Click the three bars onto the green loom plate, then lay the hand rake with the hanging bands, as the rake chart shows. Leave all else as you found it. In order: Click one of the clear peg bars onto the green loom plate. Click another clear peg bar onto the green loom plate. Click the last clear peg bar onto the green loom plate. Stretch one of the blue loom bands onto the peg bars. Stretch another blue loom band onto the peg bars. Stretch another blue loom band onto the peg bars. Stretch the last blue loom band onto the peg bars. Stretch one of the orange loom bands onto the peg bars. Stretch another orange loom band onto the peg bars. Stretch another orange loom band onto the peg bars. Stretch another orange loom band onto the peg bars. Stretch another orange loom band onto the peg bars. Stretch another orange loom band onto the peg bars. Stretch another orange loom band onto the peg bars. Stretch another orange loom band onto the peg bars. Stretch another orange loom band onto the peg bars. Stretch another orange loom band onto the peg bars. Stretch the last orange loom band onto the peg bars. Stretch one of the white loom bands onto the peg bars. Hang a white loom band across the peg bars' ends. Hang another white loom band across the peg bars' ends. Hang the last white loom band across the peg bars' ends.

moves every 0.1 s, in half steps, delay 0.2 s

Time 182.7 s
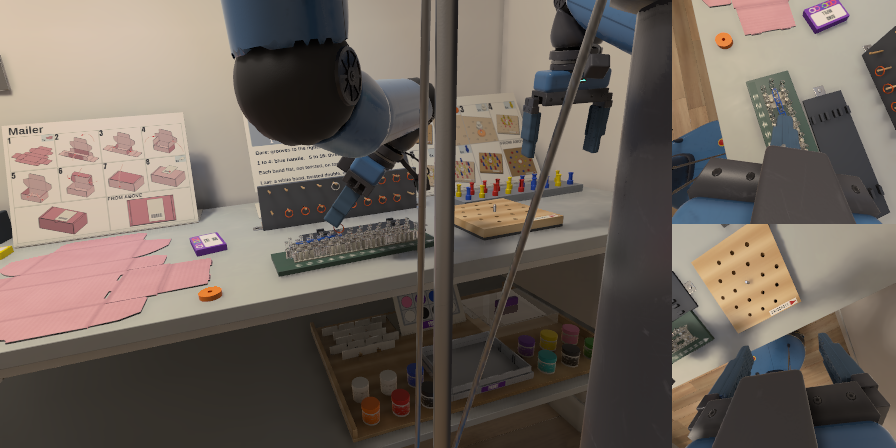C517 R594526413501599514600500498094e598495329 L494547407440579511519501598000e493495330

hold
L499496499
L499494499
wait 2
L499506501501500501500
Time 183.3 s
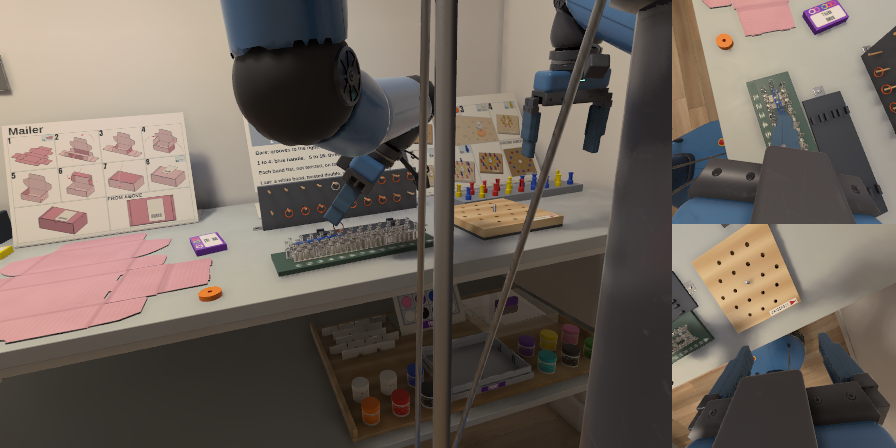C517 R594526413501599514600500498094e598495329 L494546407440579511519501598000e493495329

L498510504501502501500
L500512506500502503500
L501512504
L503512506501500501500
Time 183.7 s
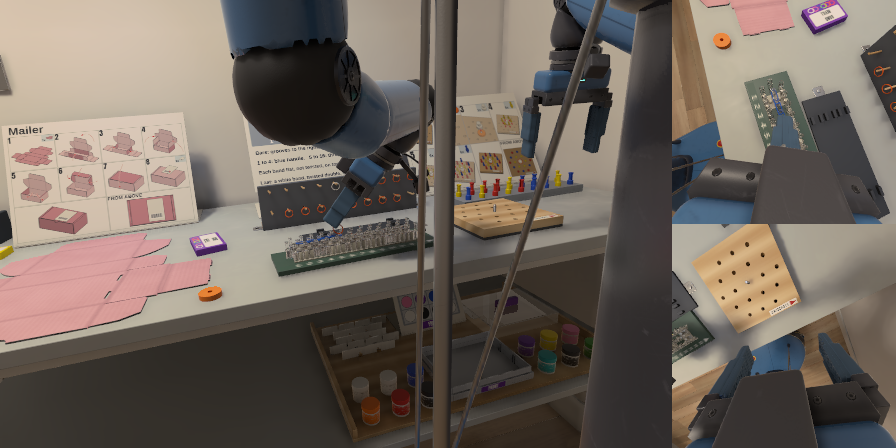C517 R594526413501599514600500498094e598495329 L494548407439578512520500598000e493495329

L501508507
L502506509
L501504510500500497500
L502502511499500496500
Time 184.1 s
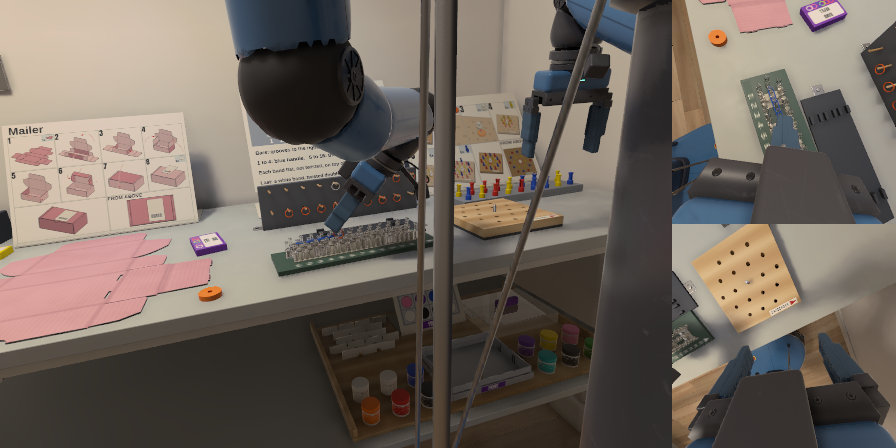C517 R594526413501599514600500498094e598495329 L494550409438578513520500598000e493495331

L502500511499500496500
L502500511499500496500
L501500513500500494500
L502500511499500490500
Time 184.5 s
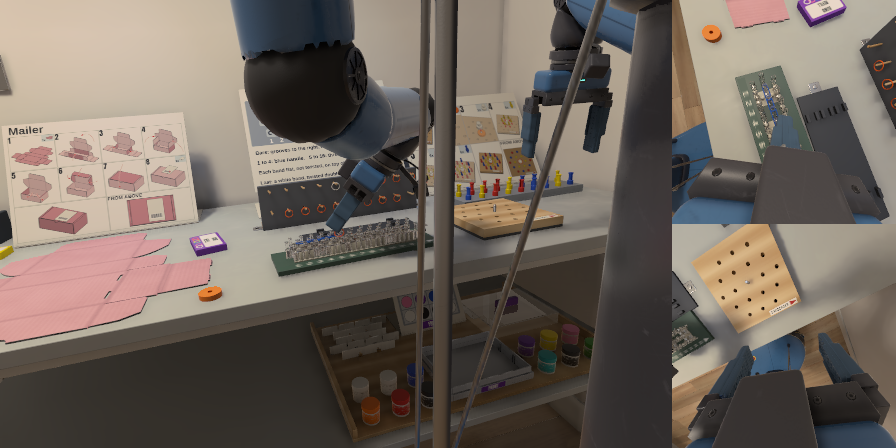C517 R594526413501599514600500498094e598495329 L495550411440579512520500598000e494495333

L501500510498500489500
L498500507498500486500
L498500504498500486500
L500502503498500486500
